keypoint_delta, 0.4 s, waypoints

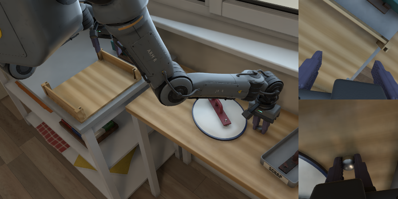R 296 848 701, 0 100 0, 71 0 -71, 24. L -269 661 1048, 0 100 0, 93 0 -37, 94. Base. Camera 1643, -9 68 73, 99 14 0

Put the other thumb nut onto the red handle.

R491407501515500481486500521 L500500500 B500500500
